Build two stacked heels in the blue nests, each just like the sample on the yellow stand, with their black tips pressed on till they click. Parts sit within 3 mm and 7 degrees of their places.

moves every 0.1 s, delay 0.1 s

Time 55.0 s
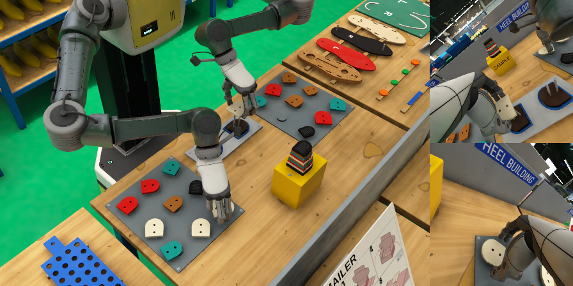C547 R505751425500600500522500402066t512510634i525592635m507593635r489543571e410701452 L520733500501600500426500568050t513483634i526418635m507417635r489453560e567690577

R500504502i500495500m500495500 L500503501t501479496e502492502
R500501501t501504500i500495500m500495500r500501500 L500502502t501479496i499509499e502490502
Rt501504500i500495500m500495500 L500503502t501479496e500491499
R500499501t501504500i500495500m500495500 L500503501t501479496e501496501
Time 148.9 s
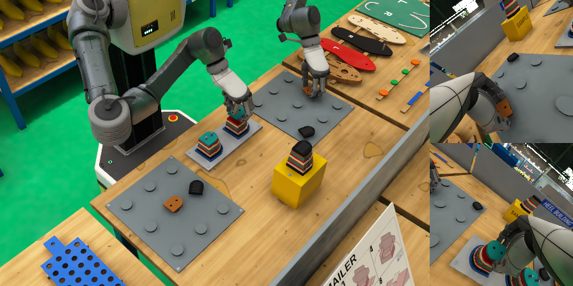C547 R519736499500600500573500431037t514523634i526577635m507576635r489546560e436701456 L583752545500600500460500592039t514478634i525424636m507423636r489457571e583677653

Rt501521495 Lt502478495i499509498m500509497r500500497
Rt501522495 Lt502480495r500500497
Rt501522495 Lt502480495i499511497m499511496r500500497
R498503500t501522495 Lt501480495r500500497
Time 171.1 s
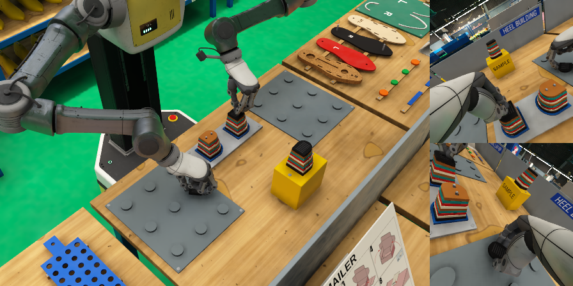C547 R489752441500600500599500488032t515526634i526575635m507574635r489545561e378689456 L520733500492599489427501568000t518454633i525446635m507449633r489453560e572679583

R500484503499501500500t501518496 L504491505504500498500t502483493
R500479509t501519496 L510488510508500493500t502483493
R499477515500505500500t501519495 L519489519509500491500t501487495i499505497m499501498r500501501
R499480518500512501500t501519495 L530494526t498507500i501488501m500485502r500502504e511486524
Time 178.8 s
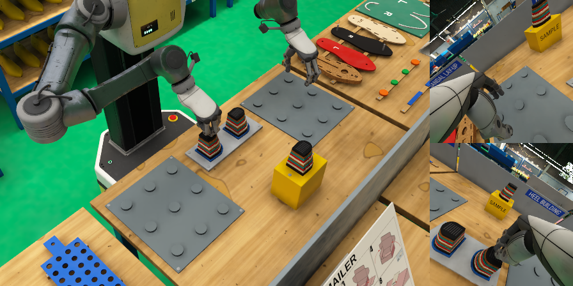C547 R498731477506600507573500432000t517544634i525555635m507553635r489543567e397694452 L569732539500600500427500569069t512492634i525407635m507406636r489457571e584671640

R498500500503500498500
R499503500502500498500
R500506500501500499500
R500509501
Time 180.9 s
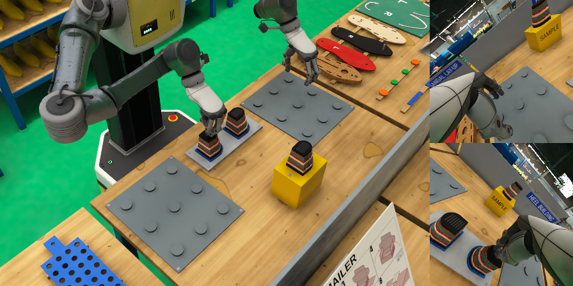C547 R499733477492599490573500432000t518545634i525553635m506550633r489546561e410694451 L569733539500600500427500569069t512492634i525407635m507406636r489457571e584672640

R486485486509500491500t502518493
R477484479508500491500t500508496i499499499m500503500r500500501
R473487475t497485501i502517502m501523503r500499505
R474489472t494465501i503534501m501533502r501497508
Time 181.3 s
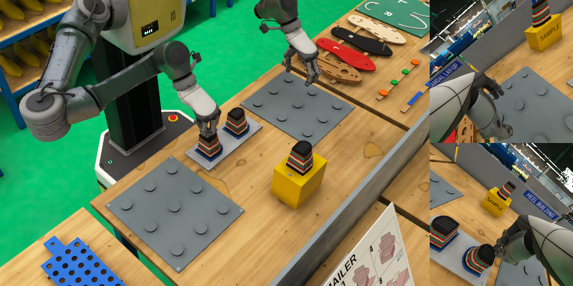C547 R495728473499600499573500432000t518547633i526555635m506552634r489546561e396691452 L569732539500600500427500569069t512492634i525407635m507406636r489457571e584671640

R475490471t494463501i500533500m500533501r500499506
R475490471i498521498m500522499r500499506e461476510
R474490471
R473490471500501500500m500504500
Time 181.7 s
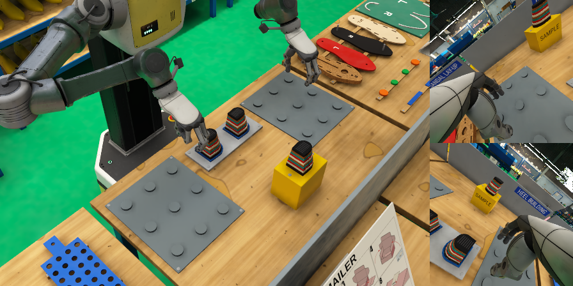C547 R484724461500600500573500432063t512511634i526591636m507590635r489544569e379682455 L569733539500600500427500569069t512492634i525407635m507406636r489457571e584671640

R474490471i500501500
R479492477
R486494485
R493497493
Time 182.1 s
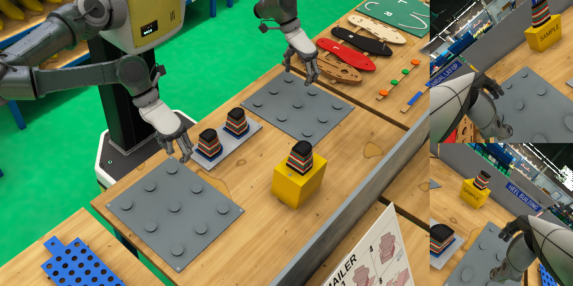C547 R474721449500600500573500431069t512508634i526593635m507594635r489543572e366673461 L569732539500600500427500569069t512492634i525407635m507406636r489457571e584671640

hold
R499499501
hold
hold
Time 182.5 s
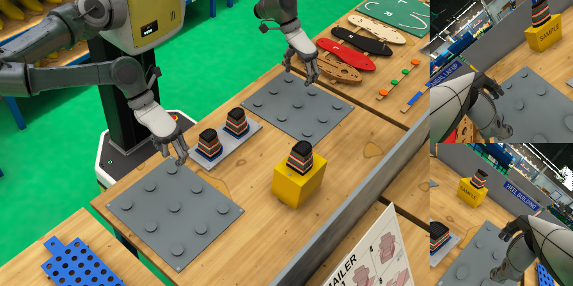C547 R473720447500600500573500431069t512508634i526594635m507594635r489543572e364671462 L569732539500600500427500569069t512492634i525407635m507406636r489457571e584671640

hold
hold
hold
hold
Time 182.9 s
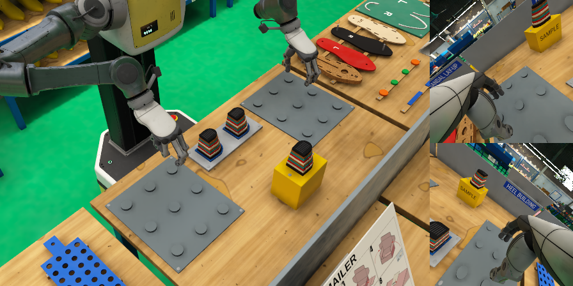C547 R473720447500600500573500431069t512508634i526594635m507594635r489543572e364671462 L569732539500600500427500569069t512492634i525407635m507406636r489457571e584671640

hold
hold
hold
hold
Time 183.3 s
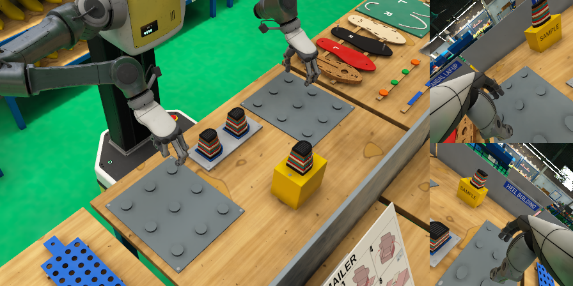C547 R473720447500600500573500431069t512508634i526594635m507594635r489543572e364671462 L569732539500600500427500569069t512492634i525407635m507406636r489457571e584671640

done
